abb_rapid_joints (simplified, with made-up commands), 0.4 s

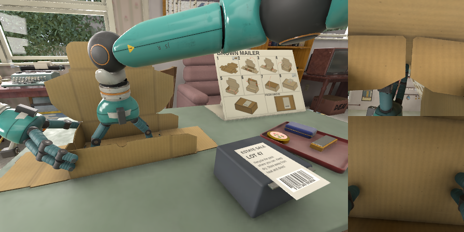R joints 94 25 -78 72 -106 77 -33, 545 17 19, 11 1 -99, 20 -98 2, 123, tips 0 -71 145, 12 70 146, -12 68 147. L joints 72 57 -68 73 -38 51 1, 556 119 48, 4 -84 -54, 100 5 -1, 126, tips 0 82 140, 12 -79 142, -12 -82 140. Torso joints 437. Base. Camera 191 -24 250, 89 -24 -39, -26 -97 0
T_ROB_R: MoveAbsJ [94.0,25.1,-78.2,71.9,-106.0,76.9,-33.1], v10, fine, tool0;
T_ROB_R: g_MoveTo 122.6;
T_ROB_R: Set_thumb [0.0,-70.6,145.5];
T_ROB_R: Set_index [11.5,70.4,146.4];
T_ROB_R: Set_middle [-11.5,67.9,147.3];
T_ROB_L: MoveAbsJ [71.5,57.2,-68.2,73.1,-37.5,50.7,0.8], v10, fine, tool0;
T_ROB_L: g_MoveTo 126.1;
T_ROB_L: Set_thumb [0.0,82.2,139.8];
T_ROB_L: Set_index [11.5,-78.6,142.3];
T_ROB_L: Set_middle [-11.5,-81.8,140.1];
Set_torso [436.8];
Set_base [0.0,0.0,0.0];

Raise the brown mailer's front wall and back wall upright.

T_ROB_R: MoveAbsJ [93.2,25.1,-78.5,72.1,-106.3,75.8,-32.9], v30, fine, tool0;
T_ROB_R: g_MoveTo 121.7;
T_ROB_R: Set_thumb [0.0,-72.4,146.5];
T_ROB_R: Set_index [11.5,72.4,146.4];
T_ROB_R: Set_middle [-11.5,61.2,151.0];
T_ROB_L: MoveAbsJ [71.7,56.9,-68.3,73.2,-37.7,50.3,0.8], v20, fine, tool0;
T_ROB_L: Set_thumb [0.0,57.2,148.6];
T_ROB_L: Set_index [11.5,-41.2,150.7];
T_ROB_L: Set_middle [-11.5,-73.5,143.2];
Set_torso [435.5];
Set_base [0.0,-0.1,0.0];
